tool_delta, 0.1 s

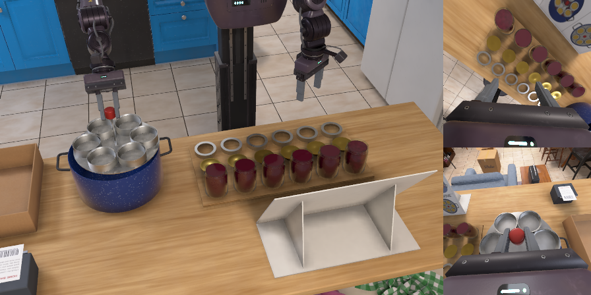R -340 828 1104, 15 71 -69, -98 0 -21, 29. L 240 838 1220, 0 100 0, -68 0 -74, 79. Base. Camera 1115, -2 66 75, 100 3 0

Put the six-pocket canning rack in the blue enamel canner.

R475511500500500500481 L482520539500500545500 B500500500
